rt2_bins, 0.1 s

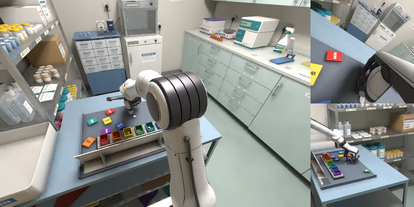R 710 48 12, 0 0 -100, 99 -17 0, 3, tips 25 48 155, 26 83 157, 9 62 97, -14 57 86, -30 57 78. Base. Camera 22 127 632, 72 -27 -64, -34 -94 0

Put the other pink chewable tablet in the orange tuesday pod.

0 120 133 132 128 128 128 255 128 128 128 128 128 128 128 128 128 128 128 128 128 128 128 128 128 128
